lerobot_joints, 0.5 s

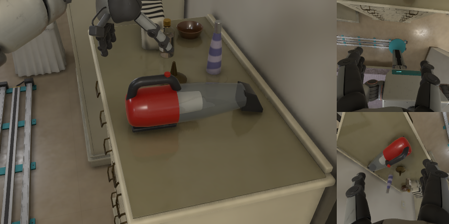R joints 124 10 -113 63 -61 74 84, 655 4 265, 31 14 -94, -78 60 -17, 126, tips 0 -75 145, 23 74 147, 0 74 147, -23 74 147. L joints 153 32 -116 95 -39 99 -35, 384 143 392, 0 0 -100, 0 -100 0, 126, tips 0 76 145, 23 -74 147, 0 -74 147, -23 -74 147. Torso joints 878. Camera 532 -717 680, 20 74 -64, 97 -26 1
{"right_j1.pos": 123.9, "right_j2.pos": 9.9, "right_j3.pos": -112.6, "right_j4.pos": 62.8, "right_j5.pos": -61.5, "right_j6.pos": 74.2, "right_j7.pos": 83.8, "right_grip.pos": 100, "right_thumb_x.pos": 0.0, "right_thumb_y.pos": -75.5, "right_thumb_z.pos": 145.0, "right_index_x.pos": 23.0, "right_index_y.pos": 74.0, "right_index_z.pos": 146.6, "right_middle_x.pos": 0.0, "right_middle_y.pos": 73.8, "right_middle_z.pos": 146.6, "right_ring_x.pos": -23.0, "right_ring_y.pos": 74.0, "right_ring_z.pos": 146.6, "left_j1.pos": 152.6, "left_j2.pos": 31.7, "left_j3.pos": -115.8, "left_j4.pos": 94.7, "left_j5.pos": -38.6, "left_j6.pos": 98.9, "left_j7.pos": -35.2, "left_grip.pos": 100, "left_thumb_x.pos": 0.0, "left_thumb_y.pos": 75.7, "left_thumb_z.pos": 144.9, "left_index_x.pos": 23.0, "left_index_y.pos": -74.0, "left_index_z.pos": 146.6, "left_middle_x.pos": 0.0, "left_middle_y.pos": -74.0, "left_middle_z.pos": 146.6, "left_ring_x.pos": -23.0, "left_ring_y.pos": -74.0, "left_ring_z.pos": 146.6, "t1.pos": 877.7}

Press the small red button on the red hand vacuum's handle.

{"done": true}
